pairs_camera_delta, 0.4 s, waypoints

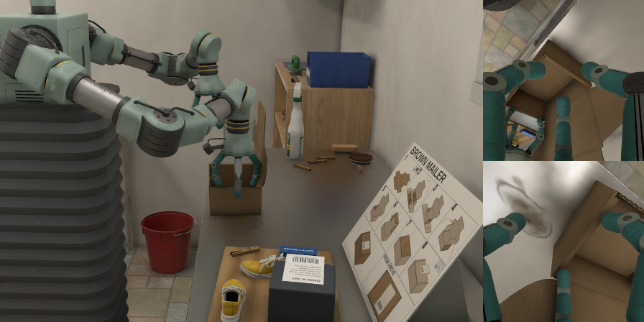R -13 65 1511, -2 95 31, -5 -31 95, 90, tips 0 -53 147, 46 26 146, -45 27 146. L -89 -115 1744, 7 97 21, 29 -22 93, 46, tips 0 31 147, 27 -15 146, -27 -16 147. Base. Camera 1487, 2 -95 -30

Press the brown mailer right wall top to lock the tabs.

R: position x=-2 y=+16 z=+5 rotation rx=-0.7 ry=+0.0 rz=+0.1 grip=+1 thumb thumb_x=+0 thumb_y=+0 thumb_z=+0 index index_x=-1 index_y=+1 index_z=+2 middle middle_x=-1 middle_y=+0 middle_z=+1 | L: position x=-1 y=-1 z=+0 rotation rx=+0.0 ry=+0.0 rz=-0.1 grip=-1 thumb thumb_x=+0 thumb_y=+0 thumb_z=+0 index index_x=+0 index_y=+0 index_z=+0 middle middle_x=+0 middle_y=+0 middle_z=+0 | base forward=+0 left=+0 turn_left=+0.0
